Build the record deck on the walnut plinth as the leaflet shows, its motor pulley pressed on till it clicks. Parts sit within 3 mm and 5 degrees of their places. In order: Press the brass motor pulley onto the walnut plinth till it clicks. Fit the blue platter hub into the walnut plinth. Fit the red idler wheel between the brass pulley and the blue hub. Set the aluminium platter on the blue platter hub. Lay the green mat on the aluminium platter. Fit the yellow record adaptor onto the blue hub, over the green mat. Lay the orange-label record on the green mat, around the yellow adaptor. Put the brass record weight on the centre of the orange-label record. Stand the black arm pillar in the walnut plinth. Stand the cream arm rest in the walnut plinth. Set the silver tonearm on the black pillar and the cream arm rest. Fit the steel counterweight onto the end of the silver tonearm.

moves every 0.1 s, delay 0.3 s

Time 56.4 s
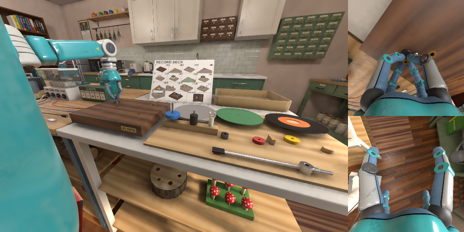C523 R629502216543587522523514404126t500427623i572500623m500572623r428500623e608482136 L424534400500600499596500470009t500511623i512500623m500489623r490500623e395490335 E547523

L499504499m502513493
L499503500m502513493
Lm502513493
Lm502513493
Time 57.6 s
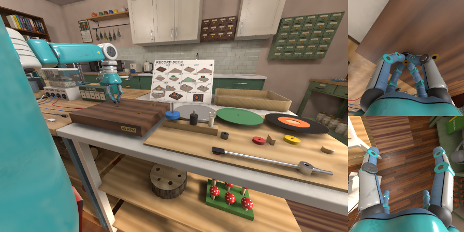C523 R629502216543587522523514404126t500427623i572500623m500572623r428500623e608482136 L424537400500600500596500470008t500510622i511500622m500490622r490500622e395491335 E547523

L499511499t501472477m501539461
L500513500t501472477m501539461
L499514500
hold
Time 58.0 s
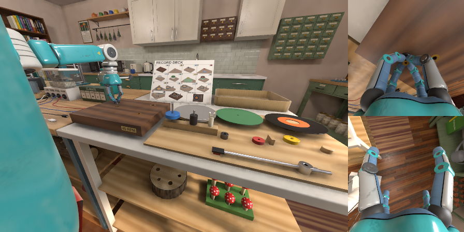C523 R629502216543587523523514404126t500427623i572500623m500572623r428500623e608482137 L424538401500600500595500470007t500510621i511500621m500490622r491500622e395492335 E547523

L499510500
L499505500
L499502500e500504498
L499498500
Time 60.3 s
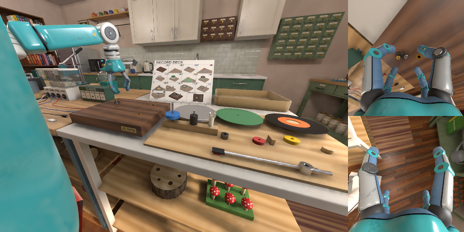C523 R629502216543587522523514404126t500427623i572500623m500572623r428500623e608482136 L437521395499598519595506471069t500542623i541500624m500460624r460500624e390484332 E547523

L544490474507501494500m500499500e513502510
L544490473500502495500
L543490471492502497500
L542490470485502500500
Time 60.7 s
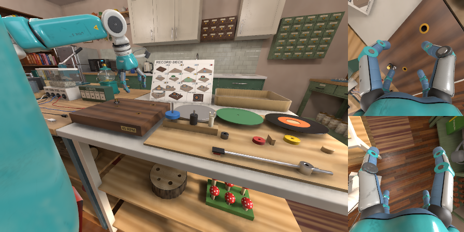C523 R629502216543587522523514404126t500427623i572500623m500572623r428500623e608482136 L460516384507591541595506470085t500549623i549500624m500451623r451500623e393485334 E547523

L541490469483502502500e539493525
L540492468483502503500e542490523
L538496468485502504500e540490519
L536501470487501505500e541492516
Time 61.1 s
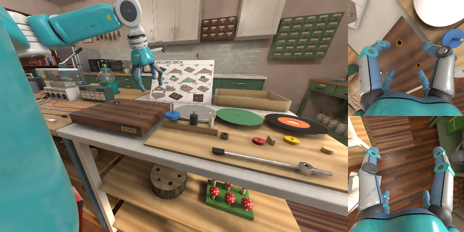C523 R629502216543587522523514404126t500427623i572500623m500572623r428500623e608482136 L476513372510595530595500468085t500549623i549500623m500451623r451500623e403483341 E547523

L527511478490501505500e529495510
L517520485493501503500e518502505
L508520493496500502500e508507502
L502515497498500501500
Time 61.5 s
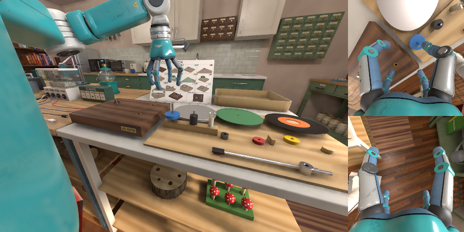C523 R629502216543587522523514404126t500427623i572500623m500572623r428500623e607482136 L494513356503600506594499467085t500549623i549500623m500451623r451500623e424479350 E547523

L500507500
hold
hold
hold
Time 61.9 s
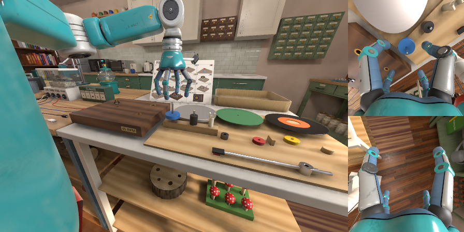C523 R629503216543587522523514404126t500427623i572500623m500572623r428500623e607482136 L497521353500600500594500467085t500549623i549500623m500451623r451500623e427481350 E547523

L500506499t500495500i496500500m500505500r505500500
L500514499
L500521498499500500500t500495500i496500500m500505500r505500500
L499526498t500495500i495500500m500505500r505500500
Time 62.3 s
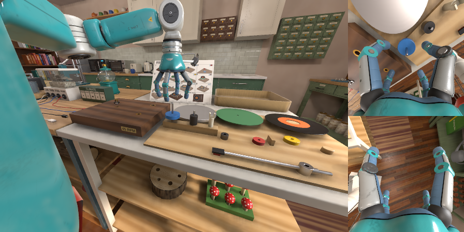C523 R629503216543587522523514404126t500427623i572500623m500572623r428500623e607482136 L497522353500600500594500467085t500549623i549500623m500451623r451500623e427481350 E547523

L499525499i495500500m500504500
L499522500t500498500i497500500
L500517500t500494499i491500499m500509499r509500499
L500511499t500499500i499500500m500501500r501500500
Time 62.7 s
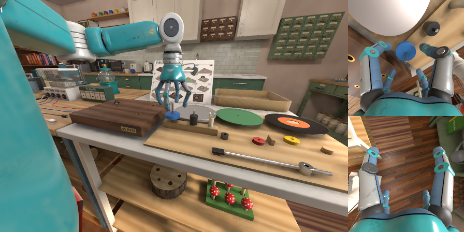C523 R629503216543587522523514404126t500427623i572500623m500572623r428500623e607482136 L497533353500600500594500467072t500542623i544500623m500457623r457500623e426487350 E547523

L500505499t500501500
hold
Li501500500
hold
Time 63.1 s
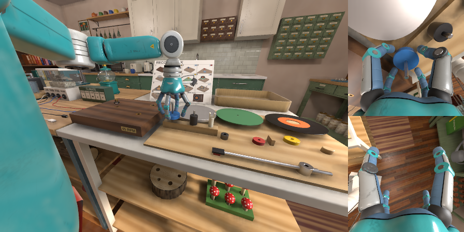C523 R629503216543587522523514404126t500427623i572500623m500572623r428500623e607482136 L497540353500600500594500467064t500539623i539500623m500462623r462500623e426489349 E547523

Lt500496500i495500500m500504500r504500500
Lt500492500i492500500m500508500r508500500
Lt500496500i494500499m500506499r506500499
Lt500498500i497500500m500503500r503500500
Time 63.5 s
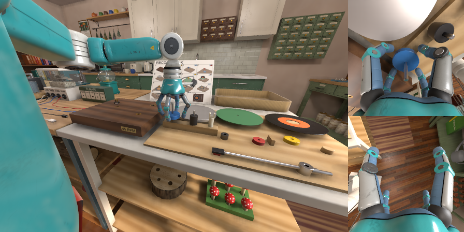C523 R629503216543587522523514404126t500427623i572500623m500572623r428500623e608482136 L497540353500600500594500467068t500541623i541500623m500460623r460500623e426489349 E547523

Lt500495500i495500500m500505500r505500500
Lt500495500
Lt500498500i499500500m500501500r500500501
Lt500497499i493500498m500507498r506500498
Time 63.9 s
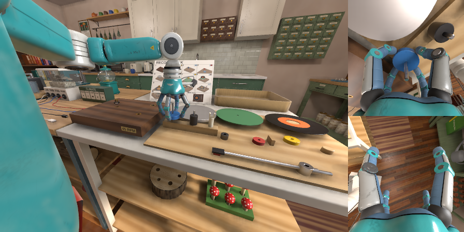C523 R629503216543587522523514404126t500427623i572500623m500572623r428500623e608482136 L497540353500600500594500467056t500535623i534500623m500466623r466500623e426489349 E547523

Lt500492498i486500496m500514496r514500496
Lt500488496i482500494m500518494r518500494
L499497500
L499489500
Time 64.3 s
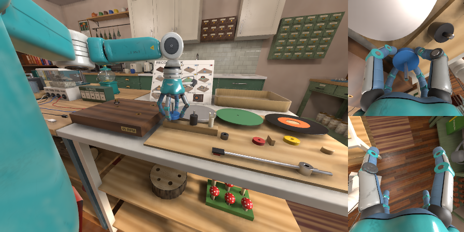C523 R629503216543587522523514404126t500427623i572500623m500572623r428500623e608482136 L497540353500600500594500467053t500533623i533500623m500467623r467500623e426489349 E547523

L499480500
L497471501502499499500
L494466503504497498500
L494476502
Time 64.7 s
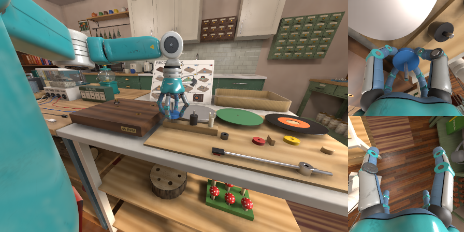C523 R629503216543587522523514404126t500427623i572500623m500572623r428500623e608482136 L497537353500600500594500467051t500532623i532500623m500468623r468500623e426487349 E547523

hold
hold
hold
hold
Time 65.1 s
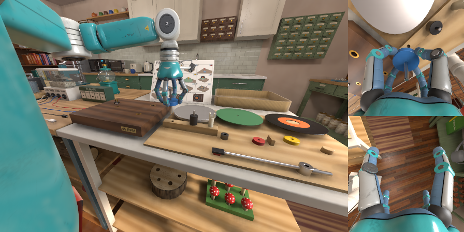C523 R629503216543587522523514404126t500427623i572500623m500572623r428500623e608482136 L496526354502600503595499469051t500532623i532500623m500468623r468500623e423482350 E547523

L500498500e500513499
Le503524498
Le505527497
Le506528496
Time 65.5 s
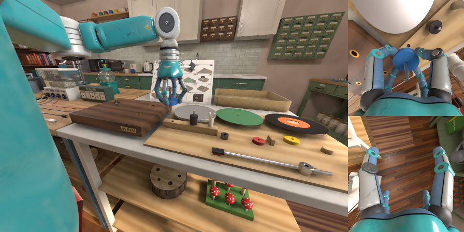C523 R629503216543587522523514404126t500427623i572500623m500572623r428500623e608482136 L496527354502600503595499469051t500532623i532500623m500468623r468500623e423482350 E547523

Le508529495
Le508525495
hold
L500498500500500499500
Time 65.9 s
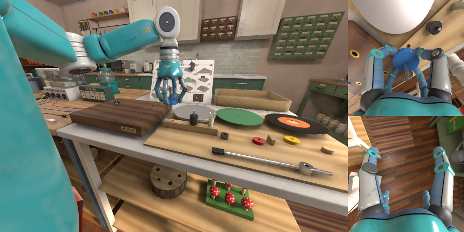C523 R629502216543587522523514404126t500427623i572500623m500572623r428500623e608482136 L496526354502600503595499469051t500532623i532500623m500468623r468500623e426493348 E547523

hold
hold
L494498503501499500500e492492501
L487496507502498499500e480484500
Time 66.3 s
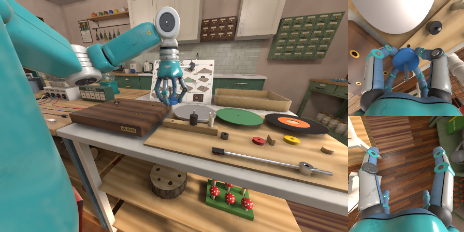C523 R629502216543587522523514404126t500427623i572500623m500572623r428500623e608482136 L496526354503600503595498469051t500532623i532500623m500468623r468500623e428499347 E547523

L478494511504496498500e470478497
L470493514506495497500e463478492
L462493518508493497500
L456492521510492496500
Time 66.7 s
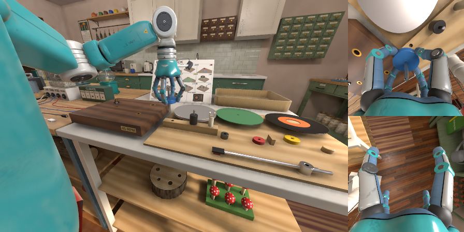C523 R629502216543587522523514404126t500427623i572500623m500572623r428500623e607482136 L492525357504600505596498471051t500532623i532500623m500468623r468500623e420493347 E547523

L454491520512492497500e451475475
L454490518512493498500e461491474
L452490518508492500500e466498474
L450491518503491502500e473502477
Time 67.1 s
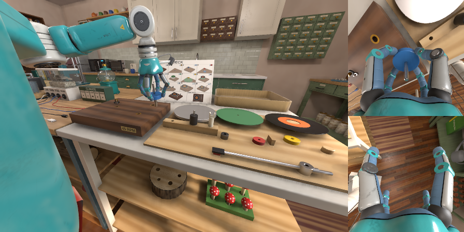C523 R629502216543587522523514404126t500427623i572500623m500572623r428500623e608482136 L478523365507598517598496480051t500532623i532500623m500468623r468500623e405485342 E547523

L449490517496491503500
L447490514490492503500
L447494511486492502500e488494488
L449499509485492501500e488485489
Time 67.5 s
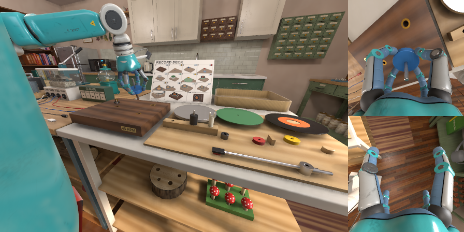C523 R629502216543587522523514404126t500427623i572500623m500572623r428500623e608482136 L457519373505595529600497490051t500532623i532500623m500468623r468500623e389483331 E547523

L461509507487493501500e492484493
L475519505490494500500e497494497
L488520503494496500500
L496518500
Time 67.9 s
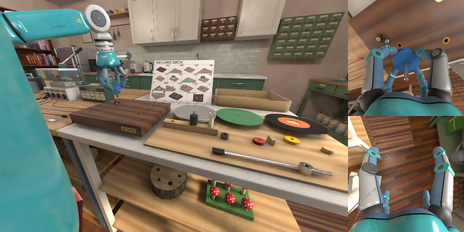C523 R629502216543587522523514404126t500427623i572500623m500572623r428500623e608482137 L432517379500600508600500504051t500532623i532500623m500468623r468500623e382479324 E547523

L499510499499499500500
L500503500
hold
hold
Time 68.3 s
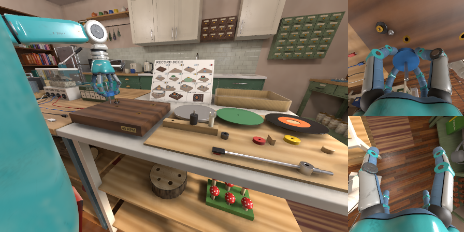C523 R629502216543587522523514404126t500427623i572500623m500572623r428500623e608482136 L428525380499600501600501509051t500532623i532500623m500468623r468500623e382480324 E547523

L504499504
L508500508
L509501509
L508501509500500499500
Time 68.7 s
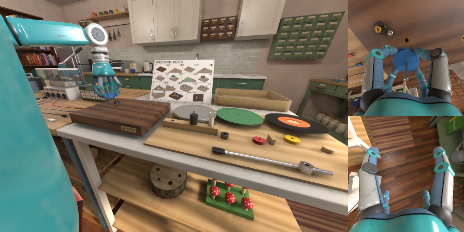C523 R629502216543587522523514404126t500427623i572500623m500572623r428500623e608482136 L428527380500600500600500510051t500532623i532500623m500468623r468500623e383480325 E547523

L506501506
L503502503
L501502501
L500502500
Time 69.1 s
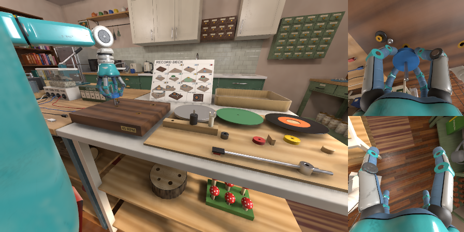C523 R629502216543587522523514404126t500427623i572500623m500572623r428500623e608482136 L431527384500600500600500510051t500532623i532500623m500468623r468500623e385478328 E547523

L500502499
L500503499
L499505500
L500507500
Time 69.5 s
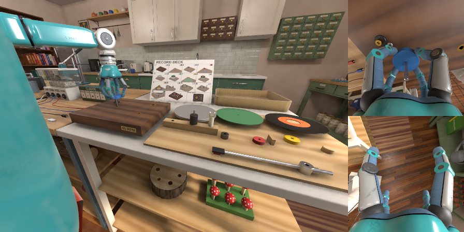C523 R629502216543587522523514404126t500427623i572500623m500572623r428500623e608482136 L432529385500600500600500510051t500532623i532500623m500468623r468500623e386479329 E547523

L500507499
L500507499
L500507499
L500507500
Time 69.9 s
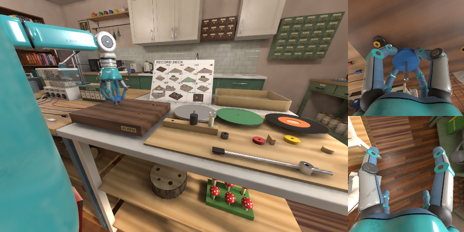C523 R629502216543587522523514404126t500427623i572500623m500572623r428500623e608482136 L432532385500600500600500510051t500532623i532500623m500468623r468500623e386479329 E547523

L500507500
L500507499
hold
hold
